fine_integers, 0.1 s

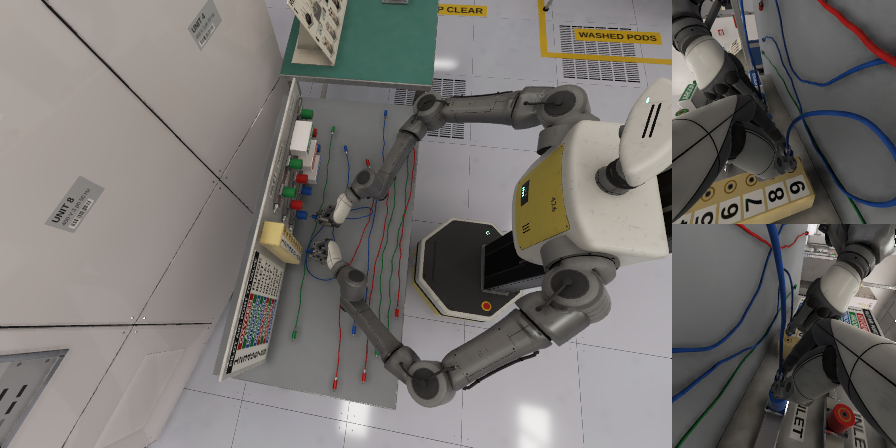R 743 32 829, 86 1 -50, -1 100 0, 1, tips 16 38 135, 17 62 136, 7 49 67, -11 46 60. L 745 160 813, 87 1 -50, -1 100 0, 0, tips 17 -39 135, 17 -63 136, 7 -48 68, -11 -46 60. Base. Camera 546 369 1877, 12 -29 -95, -98 -16 -7
74312,3158,82933,-72,20974,83,144,1641,3783,13464,1740,6167,13634,684,4927,6714,-1070,4640,5999,74509,16001,81343,-121,20951,90,45,1660,-3899,13462,1713,-6296,13610,697,-4832,6750,-1106,-4643,5996,0,0,0

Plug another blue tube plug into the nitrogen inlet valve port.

75018,3108,82917,-65,20973,78,0,2241,4985,13165,1928,4916,13218,681,4926,6699,-1066,4556,6066,75128,16002,81295,-121,20959,90,0,2271,-5164,13155,1854,-5025,13202,690,-4830,6837,-1104,-4619,5969,1,-7,-3
